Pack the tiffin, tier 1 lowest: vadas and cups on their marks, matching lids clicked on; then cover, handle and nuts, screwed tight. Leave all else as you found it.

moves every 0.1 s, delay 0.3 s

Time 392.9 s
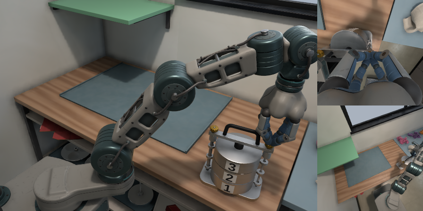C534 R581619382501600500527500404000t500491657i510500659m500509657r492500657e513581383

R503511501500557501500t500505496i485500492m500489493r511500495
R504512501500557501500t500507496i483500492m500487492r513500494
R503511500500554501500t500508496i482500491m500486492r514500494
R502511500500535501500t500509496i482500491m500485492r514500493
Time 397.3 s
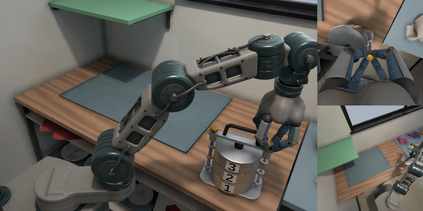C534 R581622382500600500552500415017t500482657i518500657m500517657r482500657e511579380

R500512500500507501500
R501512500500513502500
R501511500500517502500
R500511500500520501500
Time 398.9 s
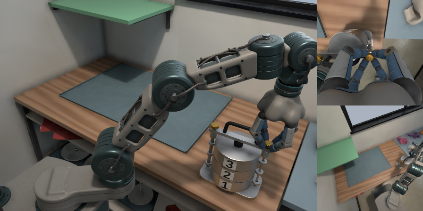C534 R580622382499600500521500402021t500478657i519500657m500518657r479500658e512579381

Rt500501500
R500500500500499500500i502500500m500503501r498500500
Ri502500500
hold
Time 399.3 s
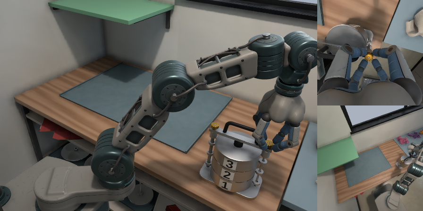C534 R581622382500600500545500411026t500475657i523500657m500520656r477500657e512579380

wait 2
Rt500499501i500500501m500501501r500500501
Rt500503501i496500501m500497501r504500501
hold
Rt500502500i495500500m500496500r505500500
Rt500499499i494500499m500495500r506500499
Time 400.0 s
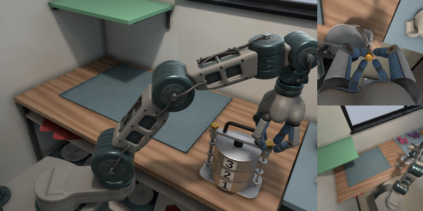C534 R581622381500600500546500411029t500475657i525500657m500523657r475500657e512579380

Ri494500499m500495500r501500499
Ri495500500m500495500
Ri501500500m500498500
Rt500511495i484500491m500485491r519500491
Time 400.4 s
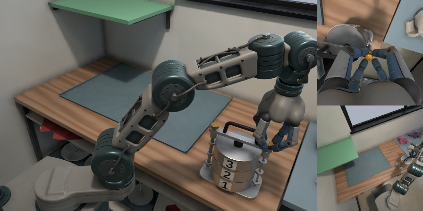C534 R580621382500600500546500411024t500476658i520500658m500519657r479500658e512579380

Rt500518491i473500483m500474483r530500484
Rt500520490i470500480m500470480r533500481
R498504501m500472481r532500480
R497510501500501500500t500521489i470500480m500471480r534500478
R496512502500505501500t500523487i466500476m500468476r537500475
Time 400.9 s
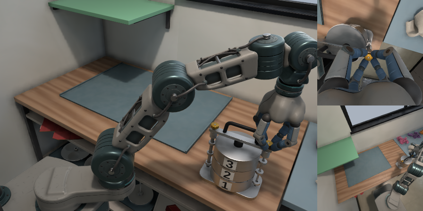C534 R581622381500600500546500411018t500477656i516500657m500514656r480500657e512579380

R497512502500510501500t500526485i463500471m500464471r540500471
R498512502500515502500t500527484i461500469m500462469r541500469
R498511502500518502500
R498511502500520502500
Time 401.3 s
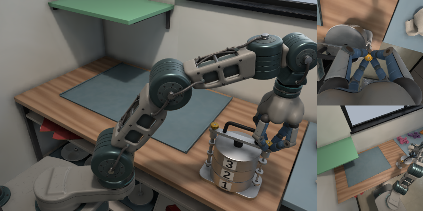C534 R580622381502600500543499410017t500478656i516500656m500514656r481500657e510578380

R498511502500520501500
R498511502500515501500
hold
R499511504
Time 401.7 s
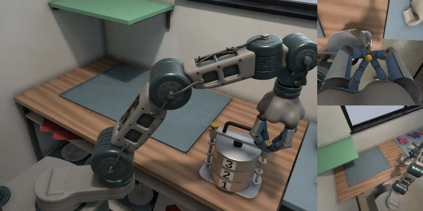C534 R580622381501600500519500402016t500478655i515500656m500513656r481500657e510578381

hold
Rt500527485i464500472m500466473r540500471
R499507504t500513494i481500489m500482489r521500489
R499500504500499501500t500499500i501500500m500501500r499500500
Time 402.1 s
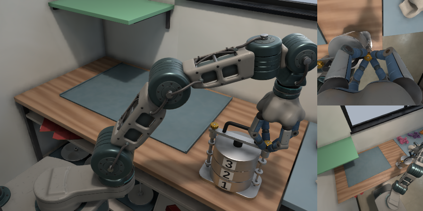C534 R580622381501600500507500400016t500477656i515500656m500512655r481500657e510578381

R499498504t500498500i502500500m500502500r498500500
R499498503500499500500t500497500i502500500m500501500r498500500
R499499503500486500500m500500499
R499500502500466500500t500501500
